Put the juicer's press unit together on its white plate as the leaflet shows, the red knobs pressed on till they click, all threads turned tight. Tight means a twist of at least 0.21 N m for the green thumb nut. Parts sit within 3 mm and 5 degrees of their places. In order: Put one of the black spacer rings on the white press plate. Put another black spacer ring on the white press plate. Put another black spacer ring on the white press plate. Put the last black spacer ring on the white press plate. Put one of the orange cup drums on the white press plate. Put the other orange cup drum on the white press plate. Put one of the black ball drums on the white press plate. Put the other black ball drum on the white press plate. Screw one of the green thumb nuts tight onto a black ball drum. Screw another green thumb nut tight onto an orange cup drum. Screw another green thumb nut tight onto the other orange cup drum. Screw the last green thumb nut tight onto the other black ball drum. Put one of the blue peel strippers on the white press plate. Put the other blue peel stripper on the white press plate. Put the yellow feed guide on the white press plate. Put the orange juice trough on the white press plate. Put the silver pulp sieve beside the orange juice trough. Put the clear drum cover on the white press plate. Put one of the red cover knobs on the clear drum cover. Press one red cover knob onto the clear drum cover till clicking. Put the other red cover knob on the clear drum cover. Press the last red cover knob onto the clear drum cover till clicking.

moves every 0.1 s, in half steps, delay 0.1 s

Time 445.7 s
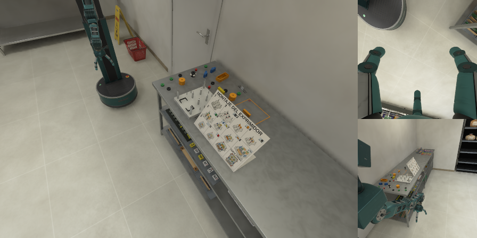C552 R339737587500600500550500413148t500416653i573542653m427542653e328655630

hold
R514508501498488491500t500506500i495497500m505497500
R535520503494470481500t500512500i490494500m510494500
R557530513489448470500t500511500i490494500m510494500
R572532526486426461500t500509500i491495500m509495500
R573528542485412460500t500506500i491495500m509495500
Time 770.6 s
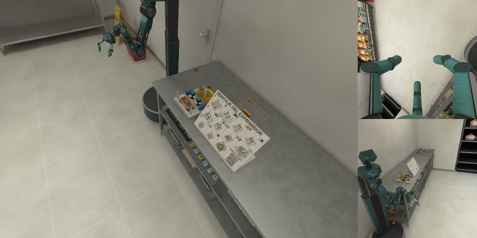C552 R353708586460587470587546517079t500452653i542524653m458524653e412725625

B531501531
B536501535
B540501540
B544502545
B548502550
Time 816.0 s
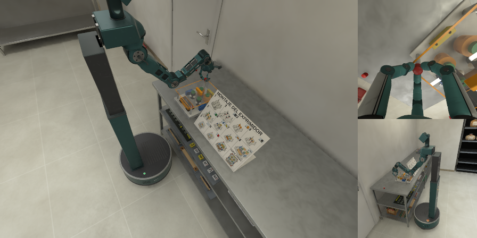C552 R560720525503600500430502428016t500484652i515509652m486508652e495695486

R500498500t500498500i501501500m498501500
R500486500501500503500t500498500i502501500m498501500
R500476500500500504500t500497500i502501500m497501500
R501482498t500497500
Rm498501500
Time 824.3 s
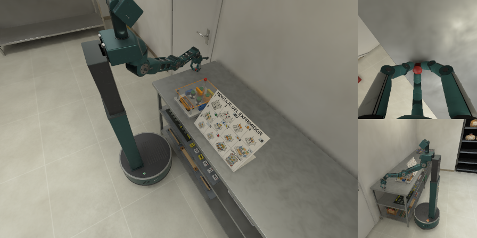C552 R549748594505599509451510413019t500483653i515509653m485509653e496685522

Rt500513493i484491490m516491490
Rt500512494i485491491m515491491
hold
hold
R500492500e499496497
R500480500e499484497
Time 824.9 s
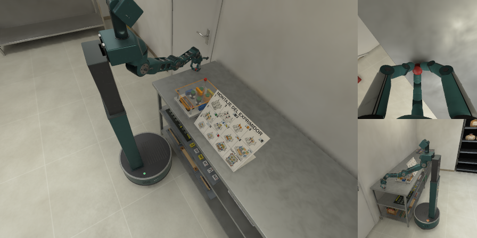C552 R549748593505600509451510413016t500484652i514508652m486508652e496685522

R500466500e501470498
R498456499e499464497
R500448500e499462497
R500456500e501462498
R500460500e501462498
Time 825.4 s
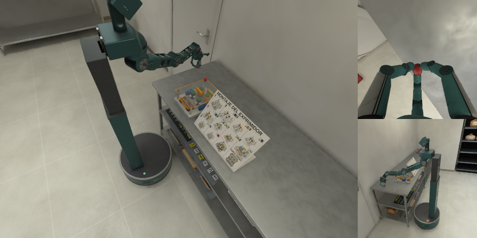C552 R549738594505599509451510413016t500484652i514508652m486508652e496678522

R500464500e501462498
R500464500e501462498
R500462500e501462498
R500462500e501462498
R500464500e501462498
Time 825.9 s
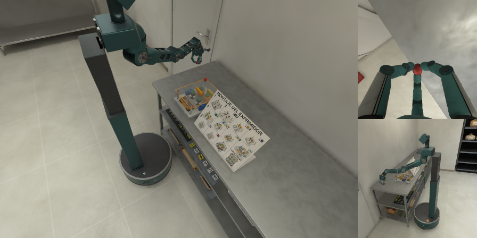C552 R549728594505599509451510413016t500484652i514508652m486508652e496668522

R500464500e501464498
R500464500e501464498
R498464499e499464497
R498462499e501460498
R500460500e500458500
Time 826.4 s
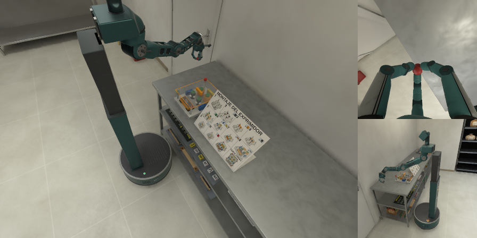C552 R548718593505600509451510413016t500484652i514508652m486508652e496658522

R500464500e500458500
R500476500e502462501
Re500478500
hold
hold
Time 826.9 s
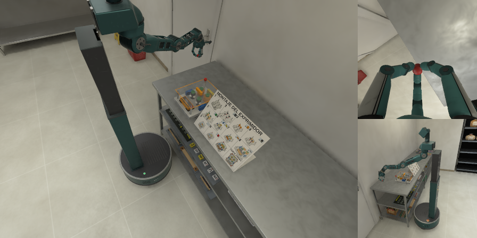C552 R548712594505599509451510413016t500484652i514508652m486508652e496648522

hold
hold
R497498476
R494498452
R491500426
R488496406500502500500
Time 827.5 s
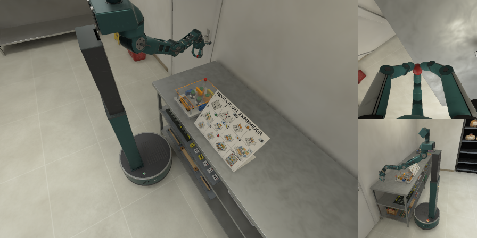C552 R548712589505600509451510413016t500484652i514508652m486508652e494657518

R485498391498504499500
R484498388498504499500
R484498388497504501500
R485498386497506501500
R485498386497508501500
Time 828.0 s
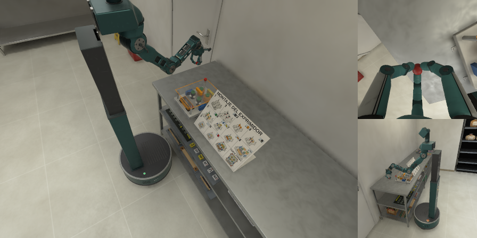C552 R544711562506599509449511415016t500484652i514508652m486508652e487679499

R485500386497508501500
R485500386497510501500
R485498386497510501500
R487498387497512501500
R487498387499514502500
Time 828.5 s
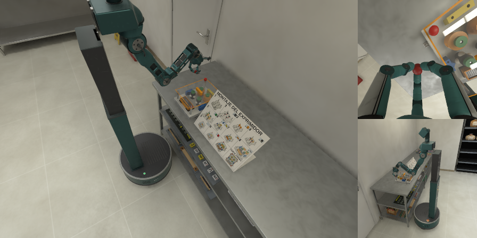C552 R540711532507599507442510419016t500484652i514508652m486508652e479689483

R487500387500516500500
R487498387500516500500
R484500388497518501500
R484500388497520501500
R486504389499522502500
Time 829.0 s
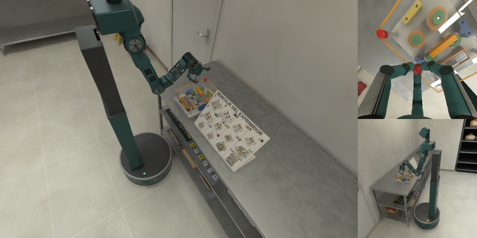C552 R536710502508599507431510428016t500484652i514508652m486508652e470695469

R486508389499524502500
R486510389500526500500
R486510389500526500500
R485510391500528500500
R485510395499528502500
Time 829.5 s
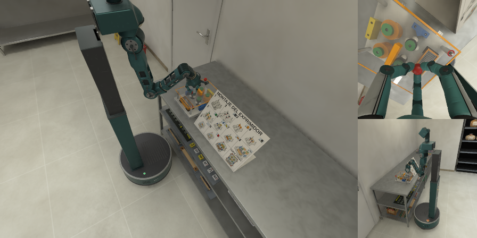C552 R532712473509599506417511445016t500484652i514508652m486508652e460697461

R489514418499522502500
R492520442499516502500
R496518469500510500500
R499510488
R501502498
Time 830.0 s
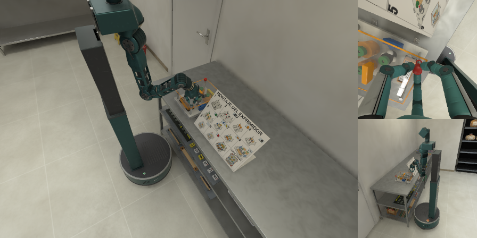C552 R529716454509599505408510461016t500484652i514508652m486508652e456698459

hold
hold
R500502500499500497500
R499508502499500493500
R499510502500500491500
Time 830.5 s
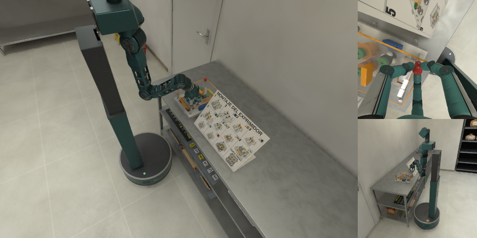C552 R529717453511599504409511461016t500484652i514508652m486508652e455698459

R499510502
R500510500
R500510500
R500510500
R500510500t500511495i486491492m514492492
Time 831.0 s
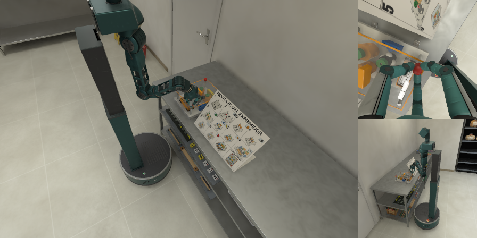C552 R529719454514599504409515461016t500484652i514508652m486508652e451698460

R500506500t500505498i493496497m507496497
Rt500499500i500500501m500500501
Ri501500500m499500500
R500502500t500499500i501501500m499501500
R502494501496500507500t500498499i502501499m498501499
R502480501493500517500
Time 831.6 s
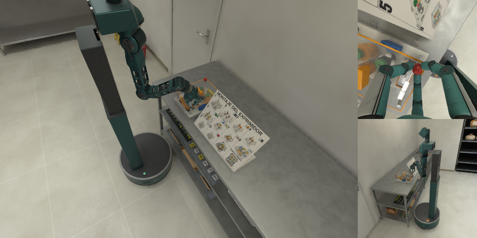C552 R529720454514599504409515461019t500482652i516509652m484509652e450698461

R504478502495500518500t500498500
R503488499497500510500i502501500m499501500
Rt500498501m498501501
Ri502501501
R499498502
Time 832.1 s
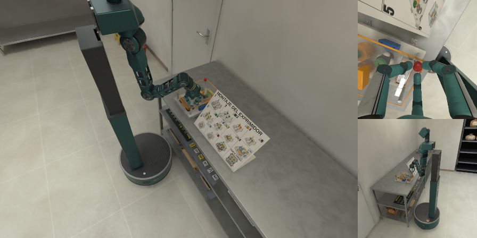C552 R530717453504600501408504461024t500479652i518510652m482510652e458698459

R501496503499500502500t500504500i497498500m504498500
R502490501498500508500i496498500
R503488499498500508500t500505500i496498500
R503488499t500504500i496498500m504498500
Rt500504500i496498500m504498500
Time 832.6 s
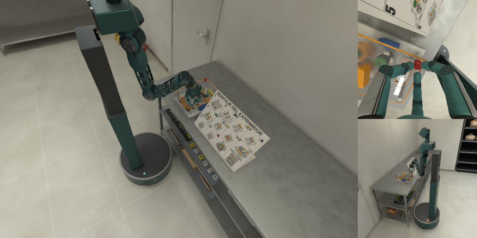C552 R530715454500600500408500461018t500483652i516509652m485509652e461697458

Rt500504500i496498500m504498500
Rt500504500i496498500m504498500
R500504500t500504500i496498500m504498500
R500506500t500504500i496498500m504498500
R500508500t500504500i496497500m504497500
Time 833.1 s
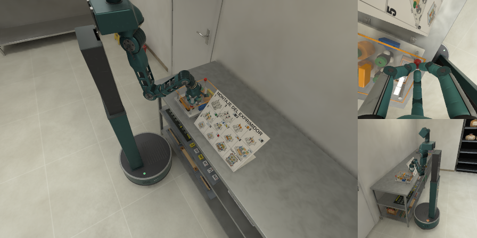C552 R529715454500600500408500461006t500489652i510506652m490506653e462697458

R498510499t500504500i496497500m504497500
R497512501t500505500i495497500m504498500
R496518500t500503499i496497498m504497498
R495526502t500505498i494497497m506497497
R496528500
